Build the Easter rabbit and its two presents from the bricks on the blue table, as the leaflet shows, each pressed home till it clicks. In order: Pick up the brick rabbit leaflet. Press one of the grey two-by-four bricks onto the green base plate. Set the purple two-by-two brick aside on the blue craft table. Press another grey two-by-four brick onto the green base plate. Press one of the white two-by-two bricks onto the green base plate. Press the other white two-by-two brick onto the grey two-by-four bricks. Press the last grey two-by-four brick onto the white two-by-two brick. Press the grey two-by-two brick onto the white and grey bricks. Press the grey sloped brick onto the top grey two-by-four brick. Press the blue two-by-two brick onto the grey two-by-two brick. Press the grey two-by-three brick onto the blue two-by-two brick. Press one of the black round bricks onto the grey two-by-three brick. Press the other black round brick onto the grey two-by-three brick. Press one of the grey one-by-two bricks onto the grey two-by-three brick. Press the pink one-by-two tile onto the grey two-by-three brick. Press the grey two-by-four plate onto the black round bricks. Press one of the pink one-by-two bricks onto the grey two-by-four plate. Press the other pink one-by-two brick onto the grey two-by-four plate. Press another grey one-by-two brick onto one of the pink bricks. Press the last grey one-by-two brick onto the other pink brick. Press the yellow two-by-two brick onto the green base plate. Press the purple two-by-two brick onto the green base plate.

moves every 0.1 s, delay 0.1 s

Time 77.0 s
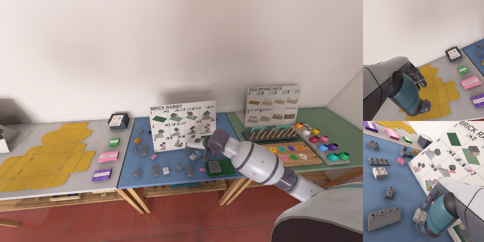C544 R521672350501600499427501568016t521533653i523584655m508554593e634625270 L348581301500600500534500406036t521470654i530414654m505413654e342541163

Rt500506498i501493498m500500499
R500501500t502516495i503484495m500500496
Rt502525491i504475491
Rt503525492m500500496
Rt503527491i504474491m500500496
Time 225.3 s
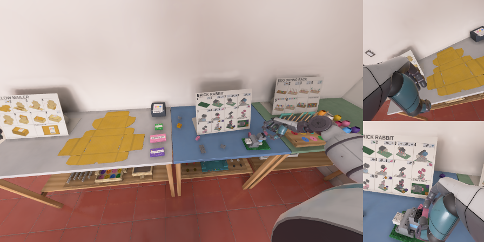C544 R637652377452588498496500600014t525534634i527579636m509556578e662600240 L348580301500600500534500406036t521470654i530414654m505413654e342541163

R500510501
R499508500
R499504500
R498502499
R498502498
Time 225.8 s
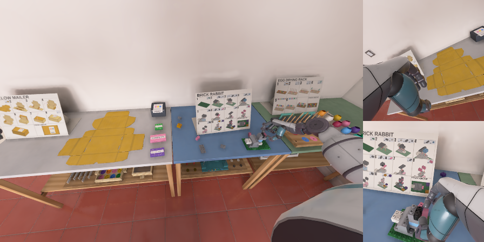C544 R637655377452588497495500600014t525534634i527579636m509556578e661602240 L348580301500600500534500406036t521470654i530414654m505413654e342540163

R498502500
R499502502
R500502501
R500502499
R500502500t500507497i501491496m500500501
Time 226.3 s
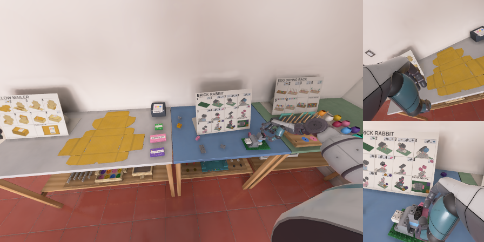C544 R636656377452588497495500600014t526534634i527579636m509556578e661602240 L348580301500600500534500406036t521470654i530414654m505413654e342540163

R500503501t500509496i501489495
R500504501t500511495i501487494
R500505500t500513494i502486493
R500505499t500515494i503484493
Rt500516493i503483492
hold
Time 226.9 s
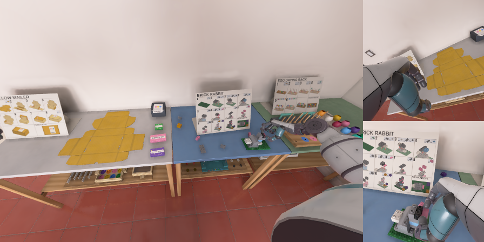C544 R636656377452588497495500600014t526534634i526580636m509556579e661602240 L348580301500600500534500406036t521470654i530414654m505413654e342541163

hold
R500502500
R500500500
R499500500
hold
R499501499t500513494i503486493m500500499
Rt500508496i502490495
Rt500506497i502491496
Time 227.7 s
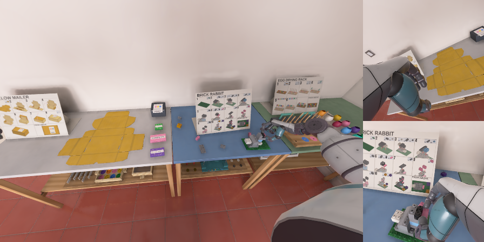C544 R636656377452588497495500600014t526534634i526579636m509556578e660602240 L348580301500600500534500406036t521470654i530414654m505413654e342540163

R500502501t500508496i502490495
R500502500i501490496
R500502499t499509496i501489495m500500501
R500504499t500511495i502487494
R500505500t500513494i503485493
R500506500499500499500t500515494i503484492
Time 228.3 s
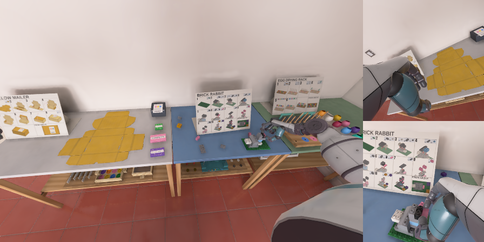C544 R636656377452588497495500600014t526534633i526580636m509556579e660602240 L348580301500600500534500406036t521470654i530414654m505413654e342541163

Rt500516493i503482491
hold
hold
R500502500500501501500
R500500500501502502500
R499499502
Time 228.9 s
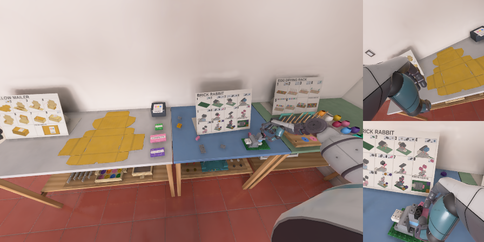C544 R636656377453588497495501600014t526534634i526579636m509556579e661602240 L348580301500600500534500406036t521470654i530414654m505413654e342541163

R498499503
R498500502500501500500
R499501500t500513494i503486493m500500499
R500501501t499508496i502490496
R500502502t499507497i501492497
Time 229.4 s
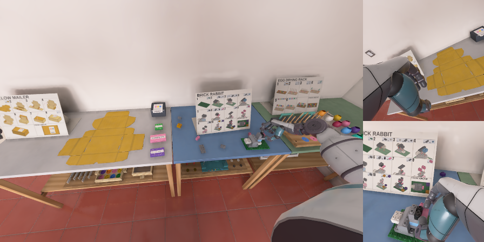C544 R636656378452588499497500600014t526534634i526579636m509556578e660603240 L348580301500600500534500406036t521470654i530414654m505413654e342540163

R500502501i501491496
R500502498
R500504499t499509496i502489495m500500501
R500505500t499511495i502487494
R500505501t500513494i502486493
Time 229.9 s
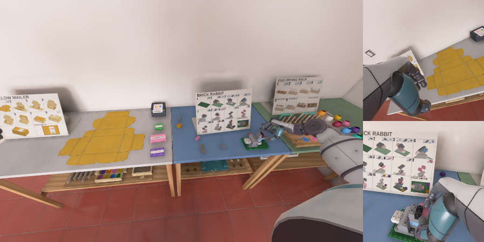C544 R636656378452588499497500600014t526534634i526579636m509556578e660603240 L348580301500600500534500406036t521470654i530414654m505413654e342541163

Rt500515493i503484492
Rt500516493i503482491
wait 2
R500503500
R500500500
R500499500
R500498500
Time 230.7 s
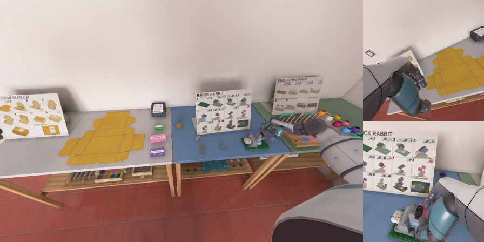C544 R636656378452588498497500600014t525534634i526579636m509556579e660603240 L348580301500600500534500406036t521470654i530414654m505413654e342541163

Rt501513494i503486493m500500499
Rt500508496i502490496
Rt500507497i501492497
R500500500
hold
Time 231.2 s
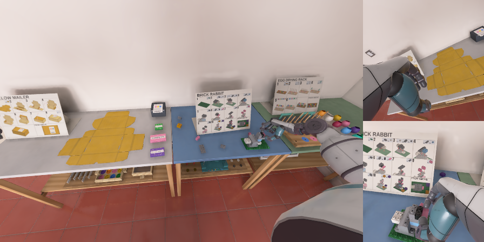C544 R636655378452588499497500600014t525534634i526579636m509556578e660603240 L348580301500600500534500406036t521470654i530414654m505413654e342541163

hold
R499501501
hold
R499502501
R500502501
hold
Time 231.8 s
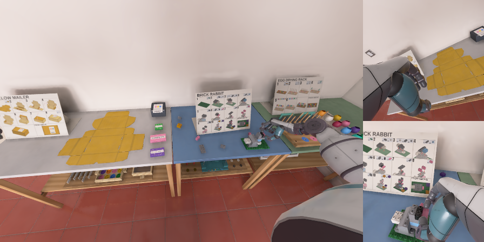C544 R635656378452587499497500600014t525534634i526579636m509556578e660603240 L348580301500600500534500406036t521470654i530414654m505413654e342541163

Rt501508496i502490495m500500501
R500502500t500510495i502488494
Rt501512495i503487494
R500503500t501514494i503485493
Rt501515493i503483491
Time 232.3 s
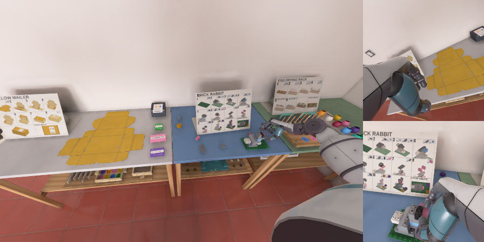C544 R635656378452588499497500600014t525534634i527579636m509556579e660603240 L348580301500600500534500406036t521470654i530414654m505413654e342541163

R500504500t501516493
R499505500i503482491
hold
Rt500516493
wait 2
R500503500
R500501500t500512496i502486494
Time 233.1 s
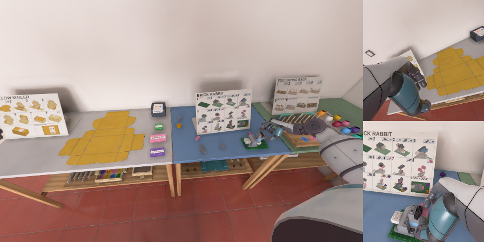C544 R636656379452588499497500600014t526534634i526579636m509556579e660603241 L348580301500600500534500406036t521470654i530414654m505413654e342541164

Rt500504498i501495498
R499500500t500499500i500501500
hold
Rt500498500i500501500
Ri500501500
